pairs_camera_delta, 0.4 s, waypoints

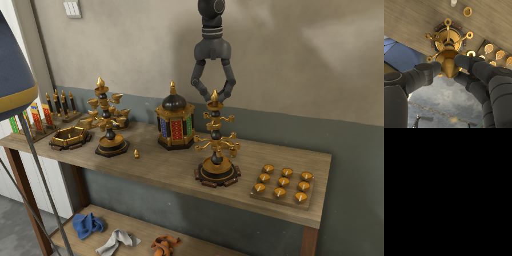R 70 -104 990, 6 90 44, 100 -4 -6, 18, tips 0 -21 176, 15 19 177, -15 20 178. Camera 643, -6 -90 -44

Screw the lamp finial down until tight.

position x=+1 y=-1 z=+1 rotation rx=+2.9 ry=+38.1 rz=+18.7 grip=-14 thumb thumb_x=+0 thumb_y=+20 thumb_z=-8 index index_x=+0 index_y=-15 index_z=-6 middle middle_x=+0 middle_y=-17 middle_z=-7
